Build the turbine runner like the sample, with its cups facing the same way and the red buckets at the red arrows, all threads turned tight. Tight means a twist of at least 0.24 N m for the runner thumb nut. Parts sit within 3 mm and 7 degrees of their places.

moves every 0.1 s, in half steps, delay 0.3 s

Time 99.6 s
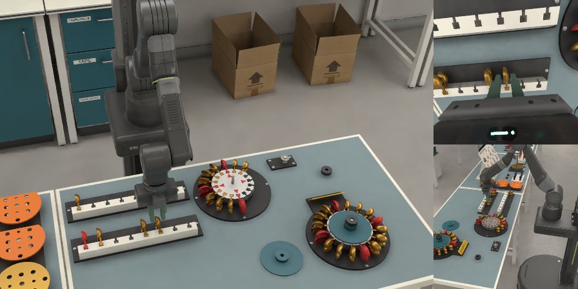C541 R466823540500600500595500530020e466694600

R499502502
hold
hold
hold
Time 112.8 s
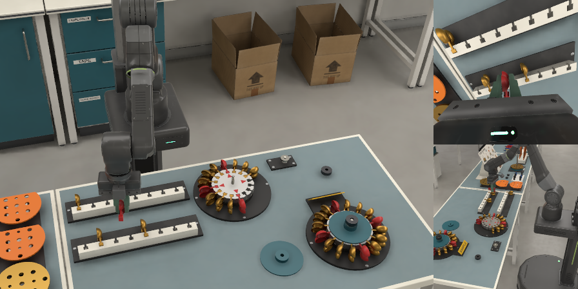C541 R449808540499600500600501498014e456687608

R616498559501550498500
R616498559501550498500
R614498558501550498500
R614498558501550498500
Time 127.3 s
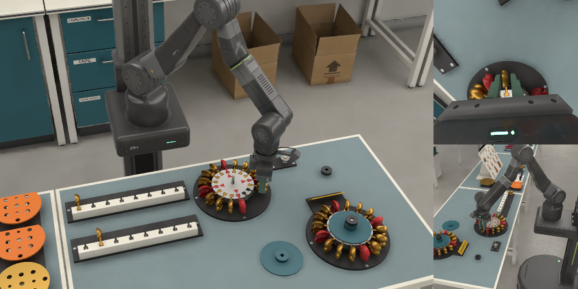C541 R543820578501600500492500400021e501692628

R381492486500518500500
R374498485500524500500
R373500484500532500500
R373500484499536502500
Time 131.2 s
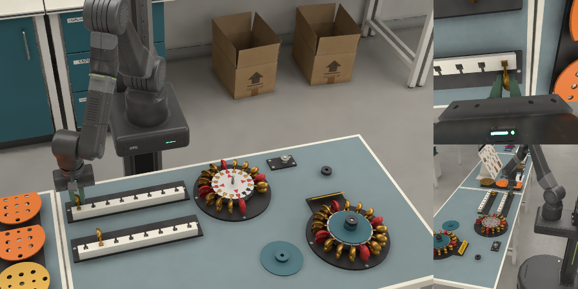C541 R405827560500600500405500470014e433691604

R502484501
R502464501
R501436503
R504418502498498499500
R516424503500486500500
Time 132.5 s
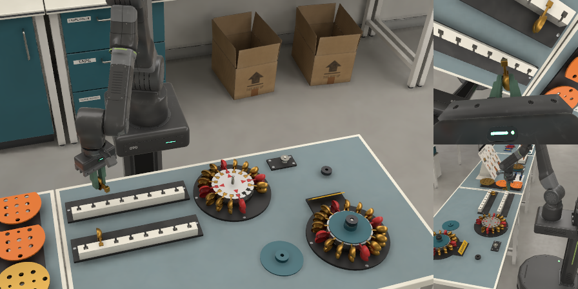C541 R426808562500600500438500422014e445680620

R625498511501396498500
R625500511501396498500
R625500511500396500500
R626498509500396500500
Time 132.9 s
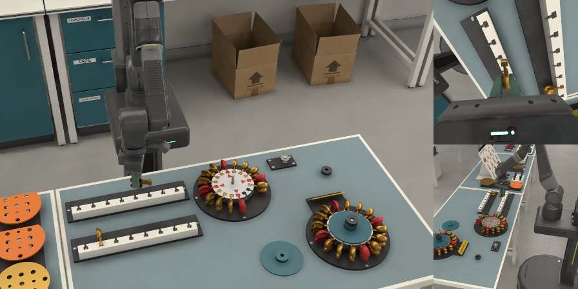C541 R456808564499600500519500402014e460679624

R626498509499396497500
R625500511501396498500
R625500511500396500500
R626498509500396500500
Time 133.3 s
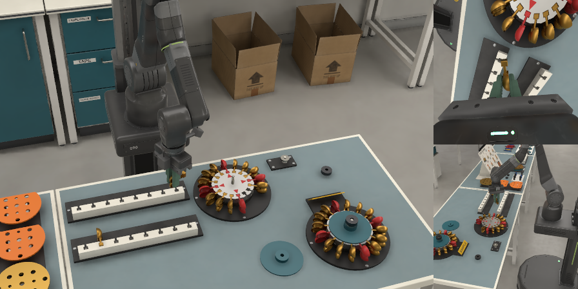C541 R483808566498600499582501443014e471681626

R626498509501396498500
R625500511501398498500
R624502510499398497500
R613510509499404497500
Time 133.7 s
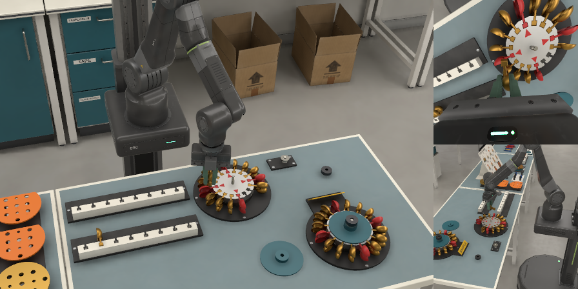C541 R510808568499600499599501517014e483684626

R596522508501416498500
R562542505500444500500
R528554502500472500500
R505544503
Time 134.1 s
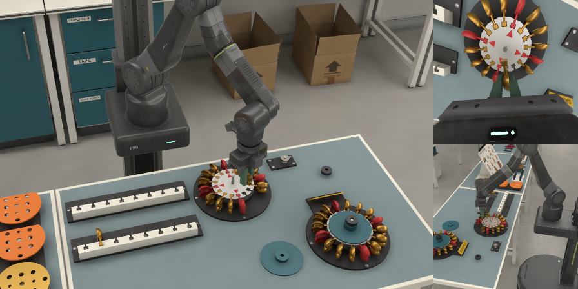C541 R535810569501600499563500578014e496691625

R499526502499498497500
R496510503
hold
hold
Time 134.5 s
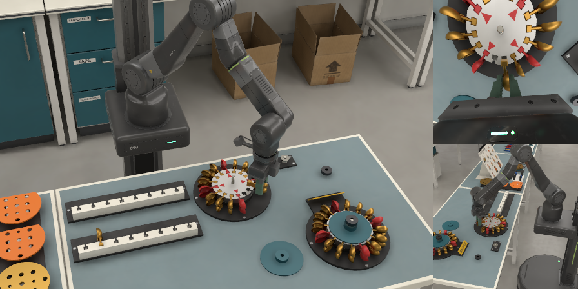C541 R542820570501600499546500589014e502696622

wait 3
R496498498
hold
R496498500
hold
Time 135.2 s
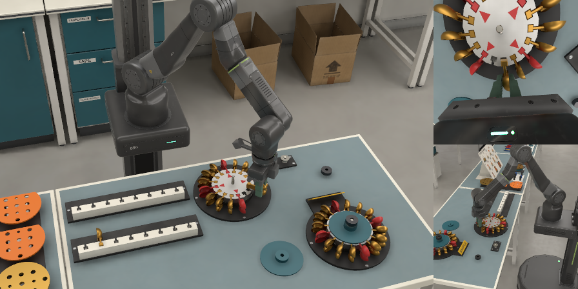C541 R542821570501600499546500589014e502696622

hold
R497500501
R497502501
R499506502
R499508502
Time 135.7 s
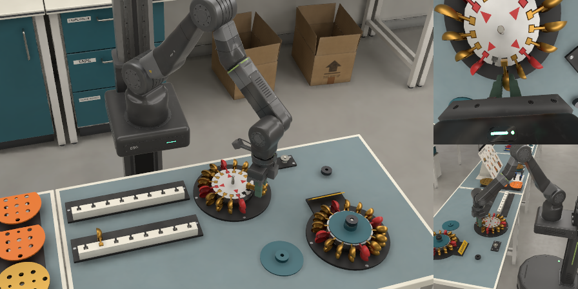C541 R541821570501600499546500589014e502696622

R497510501
R497510501
R497514501
R497514501
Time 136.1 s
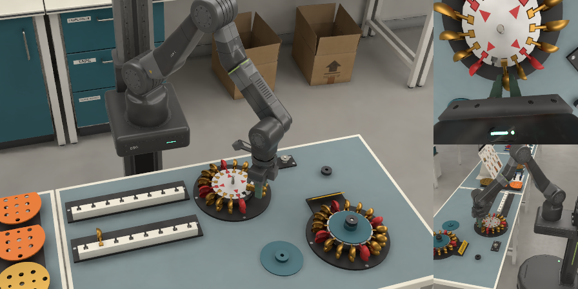C541 R542823570501600499546500589014e503697621

R497512501
R499510502
hold
hold
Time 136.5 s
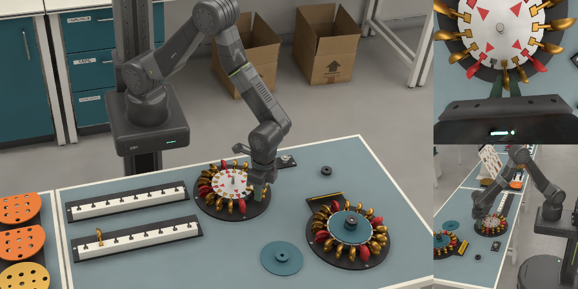C541 R541826569501600499546500589014e504698620

hold
R497498501500500500510
R497498501500500500507
hold
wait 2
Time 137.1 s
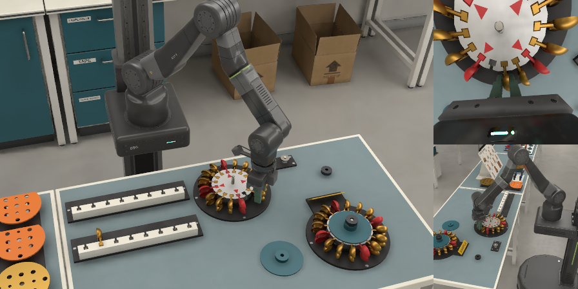C541 R541827570501600499546500589014e505699620

hold
R497490501
R497476501
R496454500500504500500
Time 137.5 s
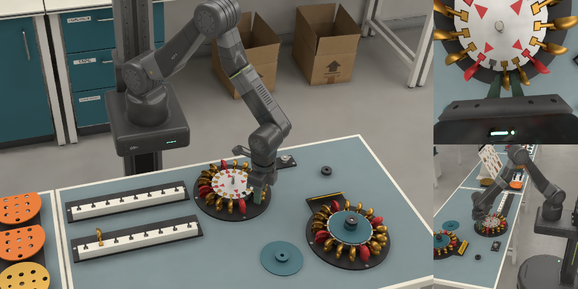C541 R541827570501600499546500589021e505699620

R492428498500510500500
R469428490500532500500
R437454479500564500500
R407480467500590500500
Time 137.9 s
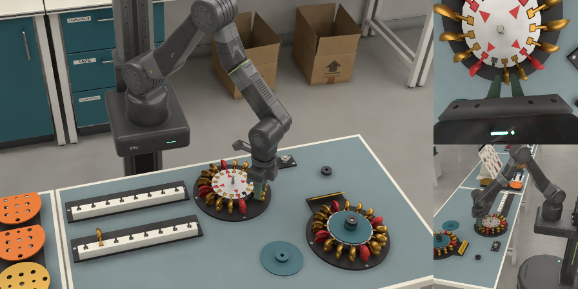C541 R541820569501600499548500588021e502697622

R390494461500606500500
R385498459500612500500
R383498458500612500500
R382498460500612500500
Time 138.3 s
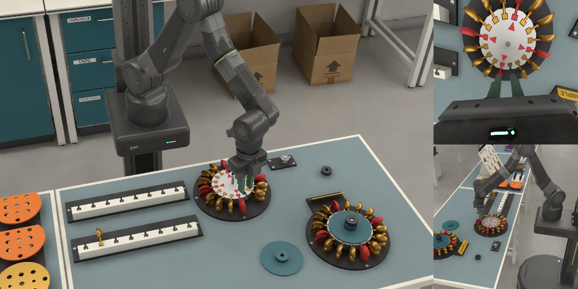C541 R524812563500600499590500543021e490689622

R382498460500612500500
R382498460500612500500
R383500458500612500500
R385500459500610500500
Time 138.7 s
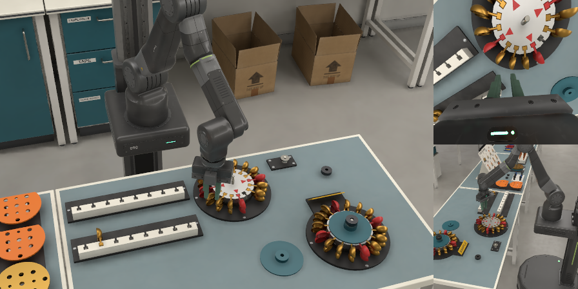C541 R499812554500600499593500462021e479687616

R385498459500610500500
R384498460500612500500
R382498460500612500500
R385498459499612502500
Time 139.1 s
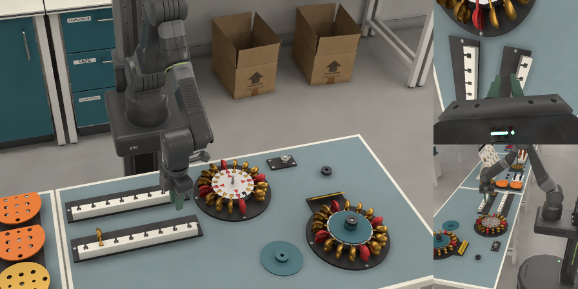C541 R477812546500600500545500411021e470688612

R385500459499612502500
R386500459500612500500
R387500458500610500500
R404508465499598502500
